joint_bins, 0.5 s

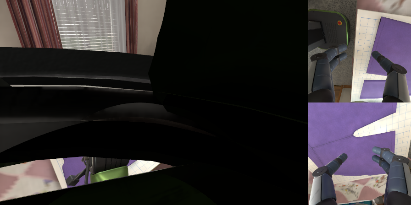R joints -15 27 107 -17 -97 -160, 609 -108 171, 0 0 -100, -98 21 0, 59, tips 0 -39 145, 12 38 146, -12 38 147. L joints -29 -6 142 -18 -99 -160, 384 93 122, 0 -1 -100, 100 0 0, 60, tips 0 39 145, 12 -38 147, -12 -38 147. Torso joints 472. Base. Camera 108 191 614, 57 -63 -53, -69 -71 9

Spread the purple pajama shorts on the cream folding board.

128 128 128 128 128 128 120 128 128 128 128 128 128 128 128 128 128 128 128 128 128 128 121 128 128 128 128 128 128 128 128 128 128 142 141 128
